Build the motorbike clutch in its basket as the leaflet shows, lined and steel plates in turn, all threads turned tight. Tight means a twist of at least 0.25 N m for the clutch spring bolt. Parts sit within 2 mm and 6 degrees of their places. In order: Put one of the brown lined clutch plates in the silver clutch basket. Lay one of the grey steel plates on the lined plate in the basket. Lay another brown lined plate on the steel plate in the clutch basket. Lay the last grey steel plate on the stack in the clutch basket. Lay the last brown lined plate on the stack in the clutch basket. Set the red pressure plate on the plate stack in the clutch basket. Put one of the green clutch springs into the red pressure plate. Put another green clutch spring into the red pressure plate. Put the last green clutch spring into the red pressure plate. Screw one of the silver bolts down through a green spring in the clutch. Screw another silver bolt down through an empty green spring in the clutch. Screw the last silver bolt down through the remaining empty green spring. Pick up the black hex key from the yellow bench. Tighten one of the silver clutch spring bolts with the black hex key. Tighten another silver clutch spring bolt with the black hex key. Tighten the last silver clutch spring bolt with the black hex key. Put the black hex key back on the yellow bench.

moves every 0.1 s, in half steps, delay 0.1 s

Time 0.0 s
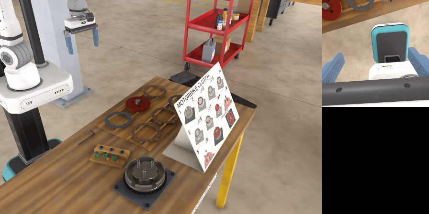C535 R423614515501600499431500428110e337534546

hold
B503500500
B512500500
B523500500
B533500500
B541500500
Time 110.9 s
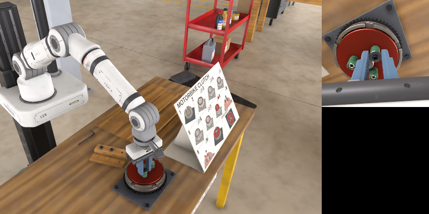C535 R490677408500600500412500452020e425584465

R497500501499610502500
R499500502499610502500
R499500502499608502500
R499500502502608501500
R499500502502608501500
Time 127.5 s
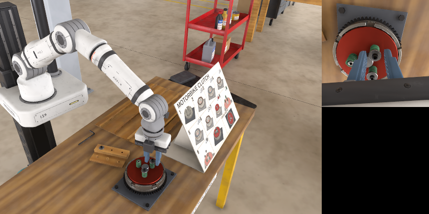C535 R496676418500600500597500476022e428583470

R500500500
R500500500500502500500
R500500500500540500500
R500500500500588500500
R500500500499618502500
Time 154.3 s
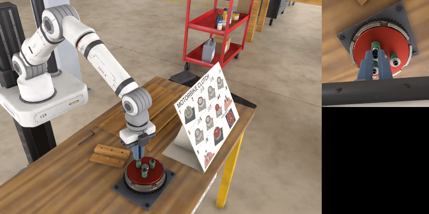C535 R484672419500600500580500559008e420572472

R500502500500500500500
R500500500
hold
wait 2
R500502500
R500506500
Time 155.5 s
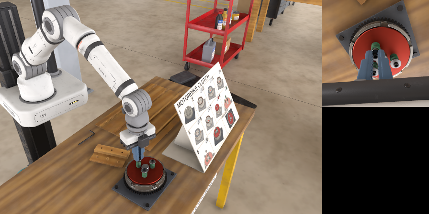C535 R484673419500600499581500559008e420572472

hold
hold
hold
hold
hold
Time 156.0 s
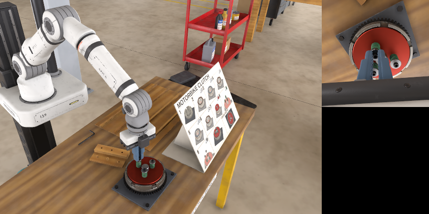C535 R484673419500600500580500559008e420572472

R500500500
R500502500
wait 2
R500502500
hold
R499500502
R497500501
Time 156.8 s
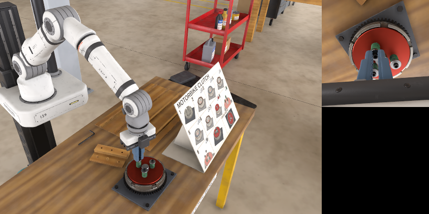C535 R484673419500600500581500559008e420573472

R498500499
hold
R501500498
hold
R500500500
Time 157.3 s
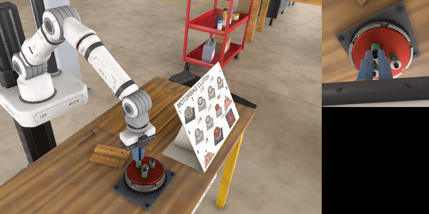C535 R484673419500600500580500559008e420573472

R500502500
hold
R500506500
R500510500
hold
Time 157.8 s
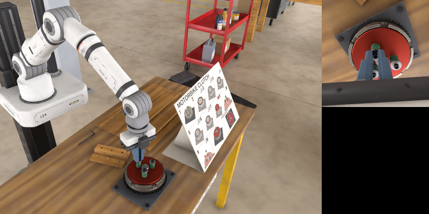C535 R484675419500600500581500559008e421573472

R500504500
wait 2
R500504500500550500500
R500504500500600500500
R500504500500622500500
R498504499499624502500
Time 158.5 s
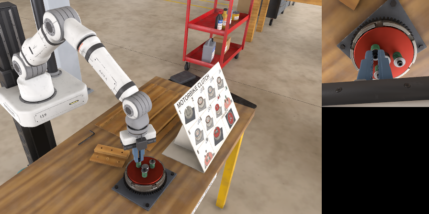C535 R484675419500600500598500519008e421573472

R498504499499626502500
R498504499499626502500
R498504499499626502500
R498504499499626502500
R498504499501626503500
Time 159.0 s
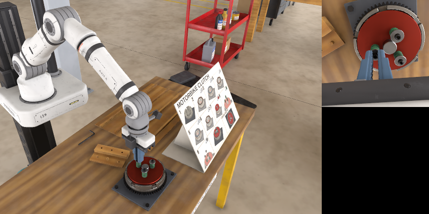C535 R484675419500600500560499420008e421573472

R498504499501626503500
R498504499499626502500
R498504499499626502500
R497504501500626500500
R497504501500626500500
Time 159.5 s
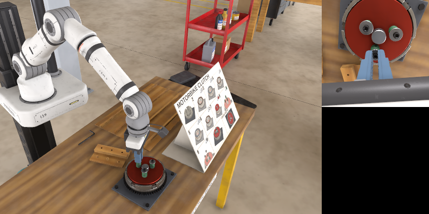C535 R484675419500600500454500411008e421573472

R497504501501624503500
R497504501501624503500
R497504501499626502500
R497504501499626502500
R499504502500626500500
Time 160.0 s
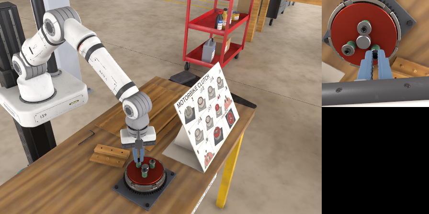C535 R484675419500600499400500503008e421573472

R499504502500626500500
R499504502500626500500
R499504502501626503500
R499504502501626503500
R500504500499626502500
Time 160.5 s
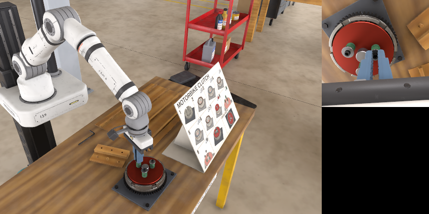C535 R484675419500600500459500591008e421573472

R500504500500626500500
R500504500500618500500
R500504500500576500500
R500504500499530502500
hold
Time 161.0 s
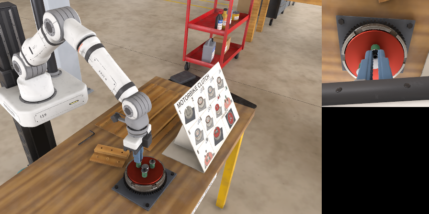C535 R484675419500600500545500589008e421573472

hold
R500500500
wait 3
R500500500500500500521
hold
hold
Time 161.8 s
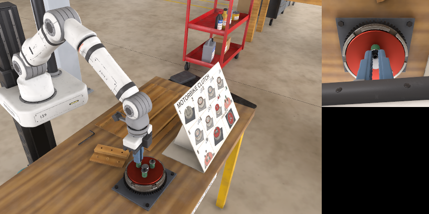C535 R484675419500600500546500589019e421573472

hold
R500500500500496500500
R500500500501460498500
R500502500501412498500
R498502499501384498500
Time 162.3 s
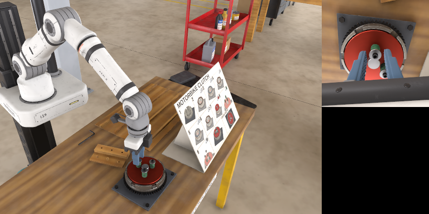C535 R484675419500600500518500598029e421573471

R500502500500376500500
R500502500500376500500
R500500500501376498500
R500500500501376498500
R500500500501376498500
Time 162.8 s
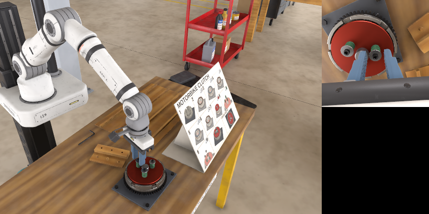C535 R484676419500600500419500559029e421574471

R499500502501374498500
R500500500501374498500
R498500499500376500500
R500500500500376500500
R500500500500376500500
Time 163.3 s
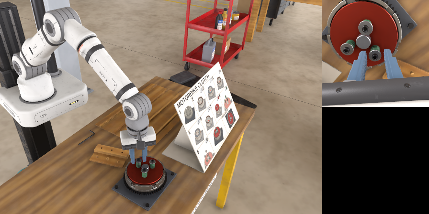C535 R484676419500600500412500453029e421574471

R500500500501376498500
R499500502501376498500
R500500500501374498500
R500500500500374500500
R498502499500376500500
